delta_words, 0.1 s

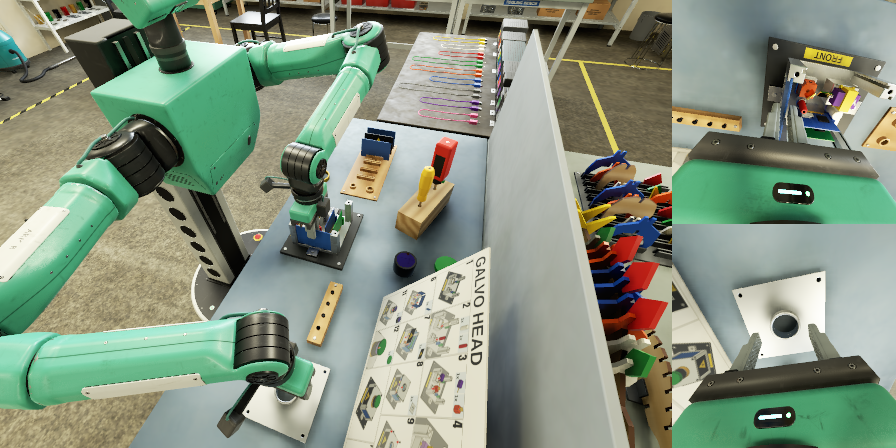R -110 619 146, 0 100 1, -94 0 34, 70. L -74 583 486, 0 100 0, 33 0 94, 12. Base. Camera 666, -2 75 66, 100 3 0

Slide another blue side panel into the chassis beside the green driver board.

R right 0 L up 13 tipaway 0 B500500500
